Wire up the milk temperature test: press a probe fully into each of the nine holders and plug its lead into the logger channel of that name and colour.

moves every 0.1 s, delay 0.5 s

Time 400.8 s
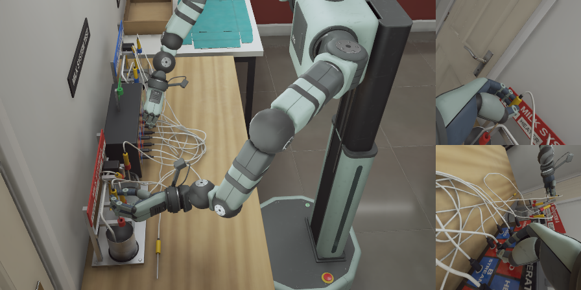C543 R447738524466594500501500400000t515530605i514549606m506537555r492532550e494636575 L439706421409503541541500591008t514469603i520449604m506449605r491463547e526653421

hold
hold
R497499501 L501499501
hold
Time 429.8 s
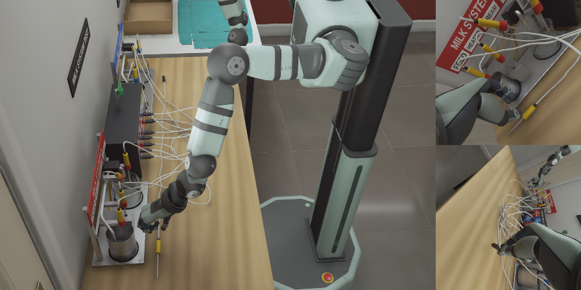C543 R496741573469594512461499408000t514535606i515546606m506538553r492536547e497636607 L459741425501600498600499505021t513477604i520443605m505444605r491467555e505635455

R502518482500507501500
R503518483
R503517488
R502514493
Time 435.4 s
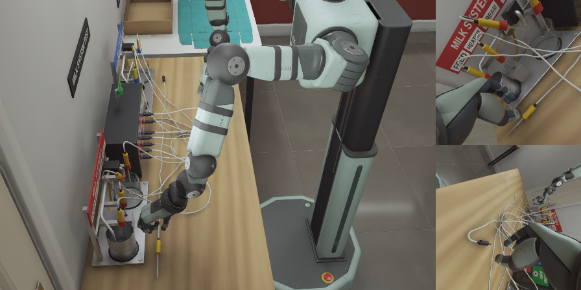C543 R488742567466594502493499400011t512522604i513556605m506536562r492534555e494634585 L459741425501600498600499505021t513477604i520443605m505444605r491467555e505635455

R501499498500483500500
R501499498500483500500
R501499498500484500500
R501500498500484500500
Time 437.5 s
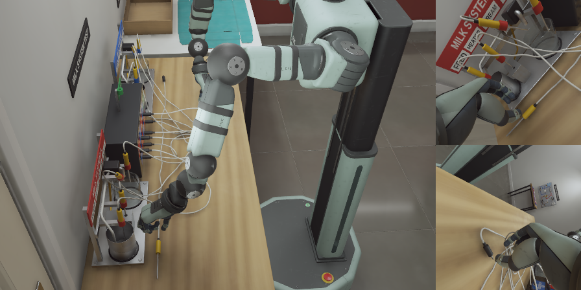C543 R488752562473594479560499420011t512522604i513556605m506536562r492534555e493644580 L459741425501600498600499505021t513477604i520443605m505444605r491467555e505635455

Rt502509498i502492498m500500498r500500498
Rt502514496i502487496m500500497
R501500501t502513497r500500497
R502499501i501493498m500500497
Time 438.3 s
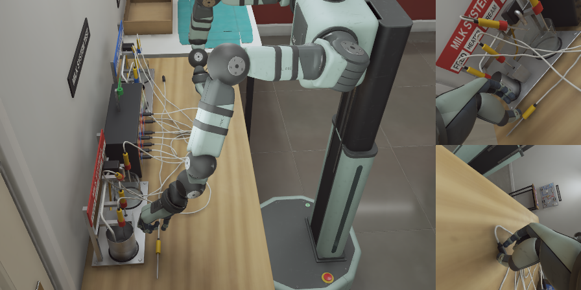C543 R488760562473594479560499420003t512528603i514550603m506536561r492534554e492652581 L459741425501600498600499505021t513477604i520443605m505444605r491467555e505635455

Ri500502501m499500502r500500502
Rt500504499i500497499
Rt501509498i501492498m500501500r499500500
Rt501512497i501489497m500500498r500500498
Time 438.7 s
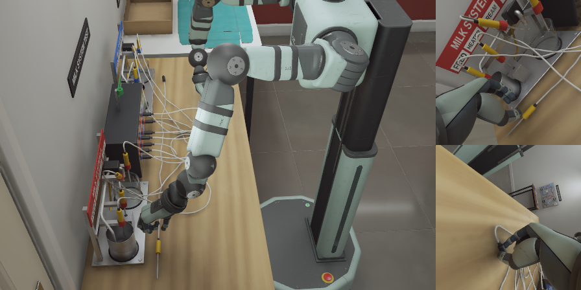C543 R489759562474594479560499420003t512528603i513551604m506536557r492534551e492652581 L459741425501600498600499505021t513477604i520443605m505444605r491467555e505635455

Rt501511497i502489497m500500497
Rt500504499i500496499r500500498
Ri501496499m500500498r500500498
Rm500500498
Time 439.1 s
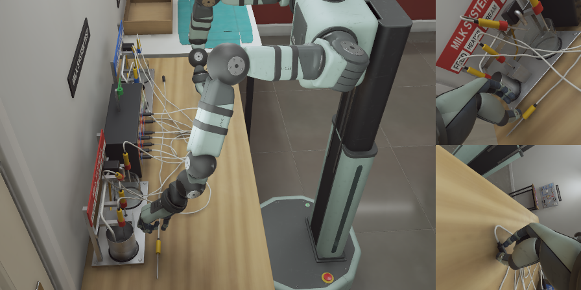C543 R489759562474594479560499420006t513526604i513553605m505536558r492534552e492651581 L459741425501600498600499505021t513477604i520443605m505444605r491467555e505635455

Rt501507498i501494498r500501498
hold
Rm500501499
hold
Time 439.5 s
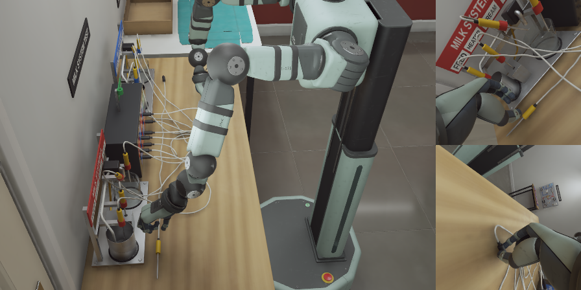C543 R489759562474594479560499420001t513530604i514549604m505536556r492534550e492651581 L459741425501600498600499505021t513477604i520443605m505444605r491467555e505635455

Rm500501499r500501499
hold
hold
Rt500507500r500498501
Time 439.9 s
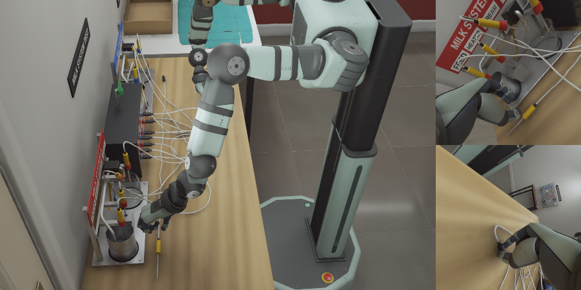C543 R489759562474594479560499420001t513530604i513549604m505536554r492535548e492651581 L459741425501600498600499505021t513477604i520443605m505444605r491467555e505635455

Rt502512497
hold
Rr500498501
Rt501511496r500498501
hold
Ri501492498
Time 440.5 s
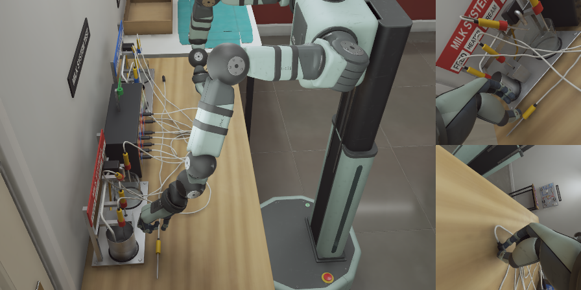C543 R489759562474594479560499420001t513530604i513549604m505538553r492535548e492651581 L459741425501600498600499505021t513477604i520443605m505444605r491467555e505635455

hold
hold
Rt501505499i501496499
Rt501500500i500500499
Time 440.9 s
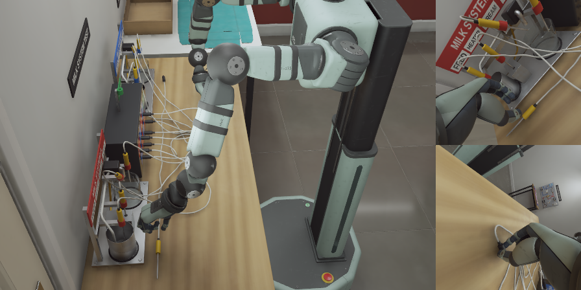C543 R489759563474594479560499420000t513532604i513551605m505538553r492533549e492651581 L459741425501600498600499505021t513477604i520443605m505444605r491467555e505635455

Rt500499500
Ri500501500
Rt500499499i500501500
Rt500499500i500502501
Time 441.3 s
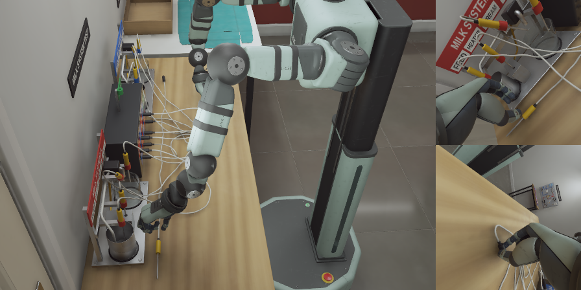C543 R489759562474594479560499420000t512532604i513551605m505538553r492532549e492651581 L459741425501600498600499505021t513477604i520443605m505444605r491467555e505635455

Rt500496500i500504500
R501499501t501495500i500505500
Rt501497500i500505500
Rt500498500m500500502r500500501
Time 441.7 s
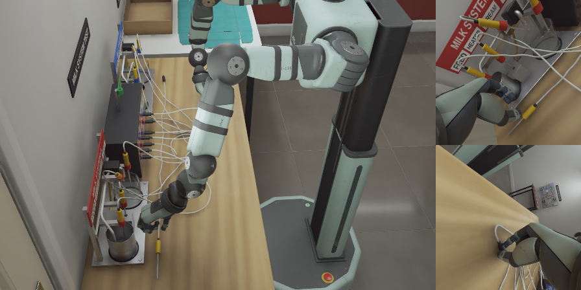C543 R489759562474594479560499420002t512530604i513552605m505538553r492532549e492651581 L459741425501600498600499505021t513477604i520443605m505444605r491467555e505635455

Rt500497500i499500500m500499505r500501504
R501498500i500498500m500500505
Rm500500505r500501504
R501498500r500501503
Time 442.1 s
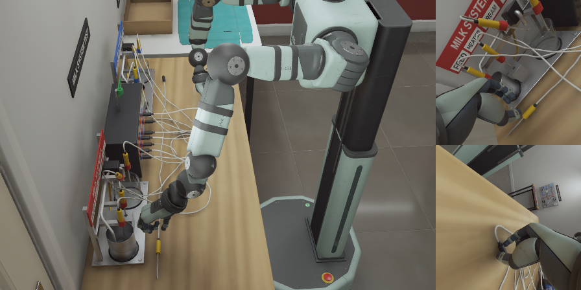C543 R489759562474594479560499420008t513526604i513556605m505538553r492532549e492651581 L459741425501600498600499505021t513477604i520443605m505444605r491467555e505635455

hold
R501499501m500500502
Rr500500501
Rm500500502
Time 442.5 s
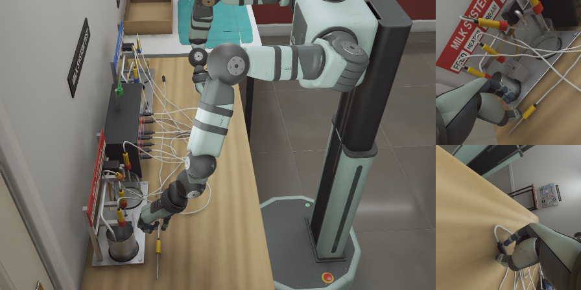C543 R489759562474594479560499420011t513524604i513557605m505537557r492533552e492651581 L459741425501600498600499505021t513477604i520443605m505444605r491467555e505635455

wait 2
R501502500m500500501
R501503500
R501502501
hold
Rt501507499i501494499m500500499r500500499
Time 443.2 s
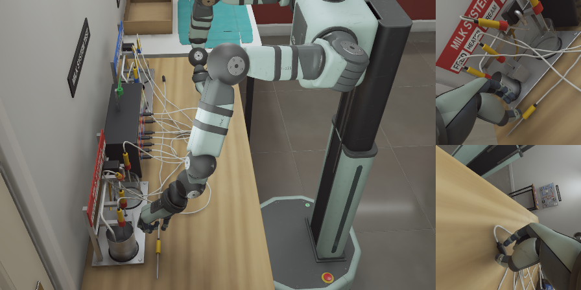C543 R489758563474594479560499420011t513523604i513556605m505537561r492534555e492651581 L459741425501600498600499505021t513477604i520443605m505444605r491467555e505635455

Rt501513497i501488497m500500497r500500497
Rt501517495i502484495
Rt501515495i502486495m500500497
Rt501510497i502489497m500500497r500500498
Rt501504499i501495499r500500498
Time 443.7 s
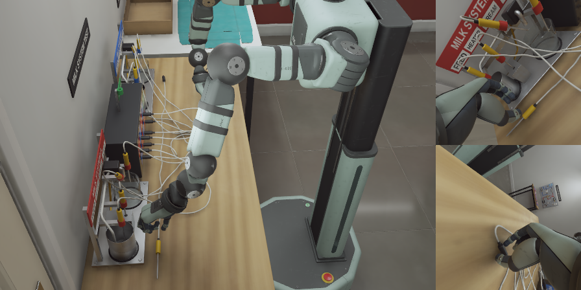C543 R489759562474594479561499420011t513523604i513556605m505537562r492534555e492652581 L459741425501600498600499505021t513477604i520443605m505444605r491467555e505635455

Rt501506498i501493498m500500497r500500498
Rt501509497i501491497r500500498
Rt501511496i501490496m500500498r500500498
Rt501512495i502488495m500500498r500501498
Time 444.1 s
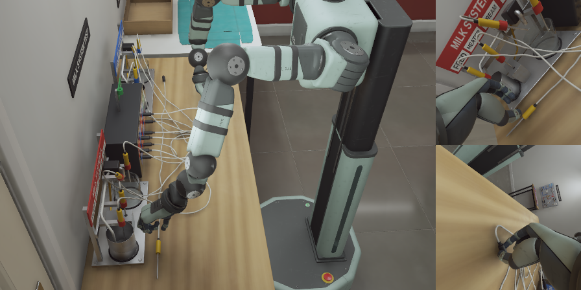C543 R489759563474594479560499420000t513531603i513550604m505537559r492534553e492652581 L459741425501600498600499505021t513477604i520443605m505444605r491467555e505635455

Rt502513495i503487494m500500498r500501498
Rt502514495i503486494m500500498
Rm500501498r500501499
Rr500501499
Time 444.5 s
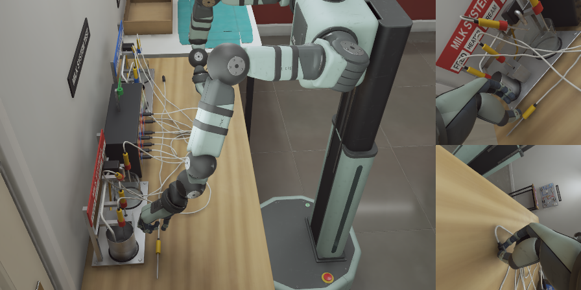C543 R489759563474594479560499420001t513530603i513549604m506537556r492534550e492652581 L459741425501600498600499505021t513477604i520443605m505444605r491467555e505635455

hold
hold
Rr500498501
hold
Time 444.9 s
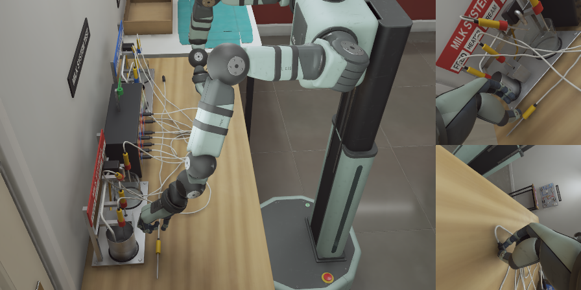C543 R489759562474594479560499420000t513530603i515549604m506537554r492535548e492652581 L459741425501600498600499505021t513477604i520443605m505444605r491467555e505635455

hold
Rr500498501
hold
Rr500498501
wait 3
R501488499
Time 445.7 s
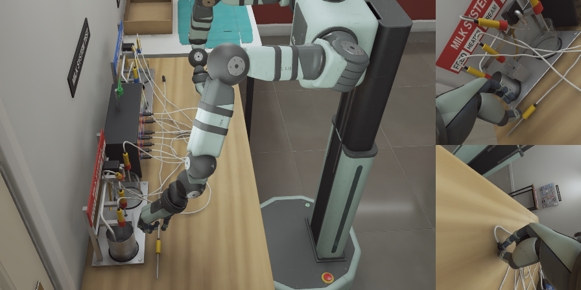C543 R489759562474594479560499420000t513531603i515549604m506538552r492532549e492652581 L459741425501600498600499505021t513477604i520443605m505444605r491467555e505635455

R500475497500501500500
R499462494500503501500
R499456491500504501500
R495454487500507500500e508462486
R490457483500509500500
R484461477500512500500
R481466473500515500500e514468490
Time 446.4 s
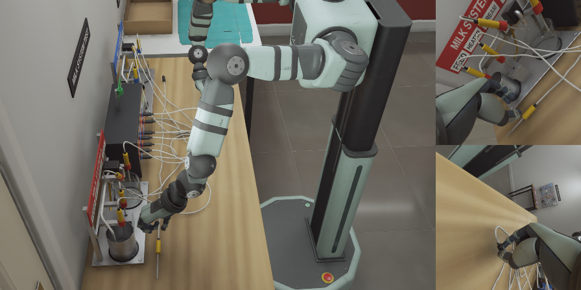C543 R488754562473594479560499420000t513531603i515549604m506538552r492531550e492647580 L459741425501600498600499505021t513477604i520443605m505444605r491467555e505635455

R479471469499516500500e514471493
R478477467499517500500e512478495
R476488464500517500500e508488495
R475500462500516501500e501500496
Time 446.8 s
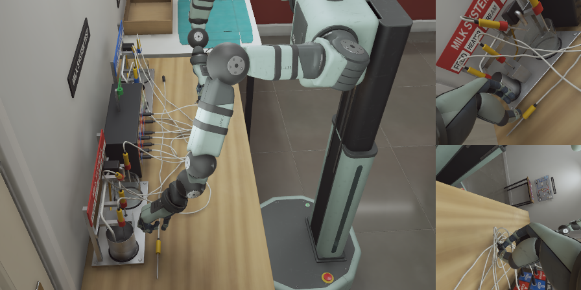C543 R485735556471594482552500414000t513531603i515549604m506538552r492531550e496629573 L459741425501600498600499505021t513477604i520443605m505444605r491467555e505635455

R474513465500514501500e494514493
R475522471499511500500e489525495
R478527480499507500500e486531501
R482526490500504501500e488529502
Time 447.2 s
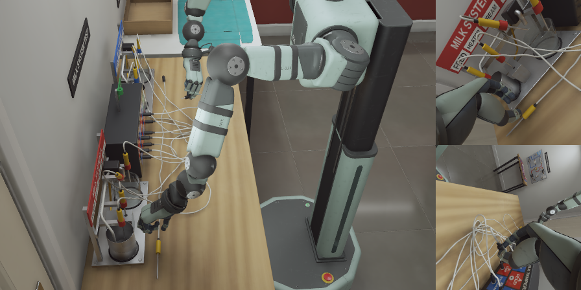C543 R476723543468594489531500405000t513531603i515549604m506538552r492531550e502616569 L459741425501600498600499505021t513477604i520443605m505444605r491467555e505635455

R488519496
R494512498
R497506499
hold
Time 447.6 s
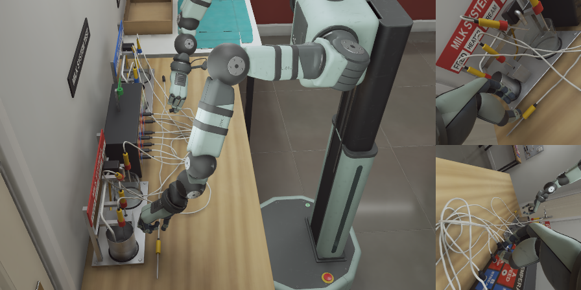C543 R465728528466594496511500401000t512531603i515549604m506538552r492531550e501620566 L459741425501600498600499505021t513477604i520443605m505444605r491467555e504635455

R501500501500501500500
hold
hold
hold
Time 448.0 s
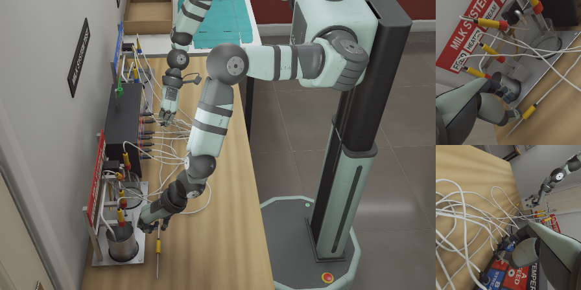C543 R459737525466594498507500400000t512531603i515549604m506538552r492531550e497630567 L459741425501600498600499505021t513477604i520443605m505444605r491467555e504635455

hold
hold
R501499502
hold
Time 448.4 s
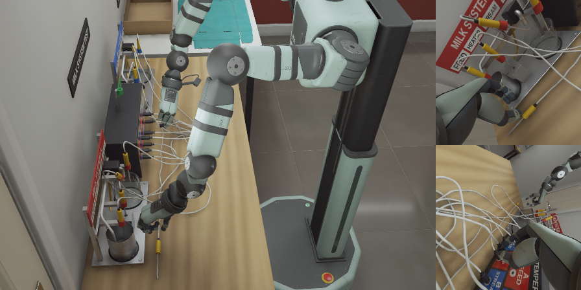C543 R458738525466594498506500400000t512531603i515549604m506538552r492531550e497630567 L459741425501600498600499505021t513477604i520443605m505444605r491467555e505635455

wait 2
R491500500500504500500
R482501500500509500500
R480501500501509500500
R482500500501507500500
R487500500500504500500
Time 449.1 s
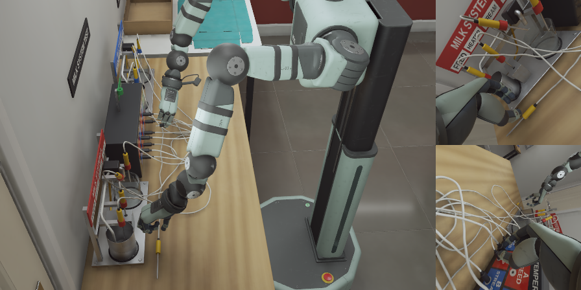C543 R458738525466594498506500400000t512531603i515549604m506538552r492531550e497630567 L459741425501600498600499505021t513477604i520443605m505444605r491467555e505635455

R492499500
R495499501
R497499501
R499499501
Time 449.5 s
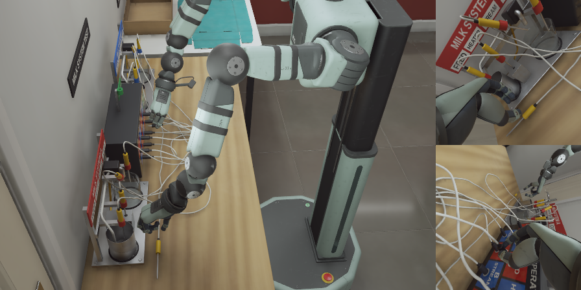C543 R451738525466594503496501400000t512531603i515549604m506538552r492531550e497632566 L459741425501600498600499505021t513477604i520443605m505444605r491467555e505635455

hold
hold
R498499501
R496498502
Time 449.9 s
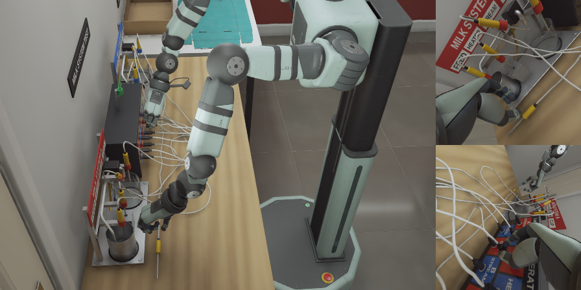C543 R447739525466594503493501400000t512531603i515549604m506538552r492531550e496634567 L459741425501600498600499505021t513477604i520443605m505444605r491467555e505635455

R496498503
R495498503
R495499502
hold
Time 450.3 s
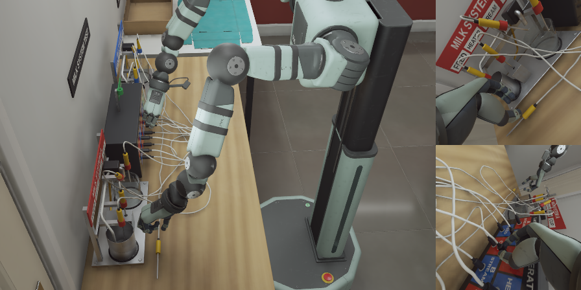C543 R447738525466594503494501400000t513531603i515549604m506538552r492531550e496634567 L459741425501600498600499505021t513477604i520443605m505444605r491467555e505635455

R496500501
hold
R497499501
hold
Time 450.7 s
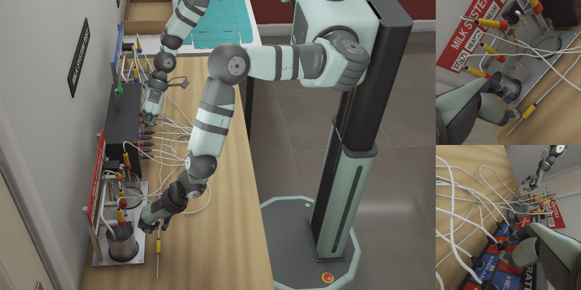C543 R446738525467594503494501400000t513531603i516549604m506538552r492531550e496635567 L459741425501600498600499505021t513477604i520443605m505444605r491467555e505635455

hold
hold
R496498502
R495498502
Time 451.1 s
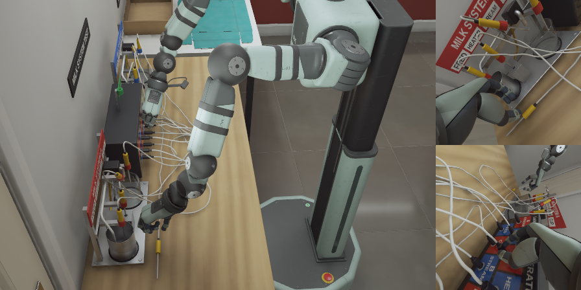C543 R446738525467594503494501400000t514531603i516549604m506538552r492531550e496636567 L459741425501600498600499505021t513477604i520443605m505444605r491467555e505635455

hold
R497499502
R497499502i500491497
hold
Rr500501499
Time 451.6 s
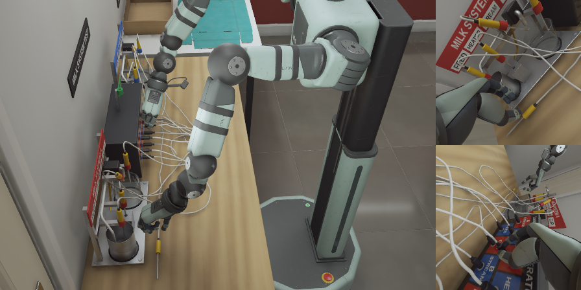C543 R445738525467594503494501400000t514531603i516549604m506538552r492531550e496636567 L459741425501600498600499505021t513477604i520443605m505444605r491467555e504635455

Ri501489496
hold
Ri500491496
R496499502
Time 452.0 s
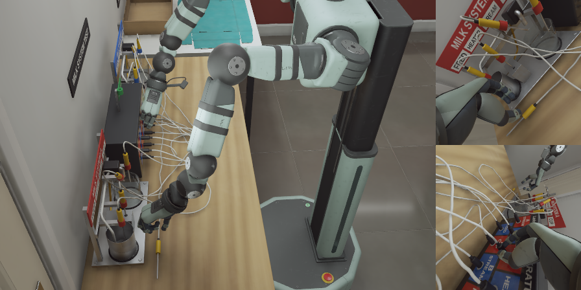C543 R445738525467594503494501400000t514531603i516549604m506538552r492531549e496636567 L459741425501600498600499505021t513477604i520443605m505444605r491467555e504635455

R495498503
R495498502
R495499502
Ri500492497r500499502
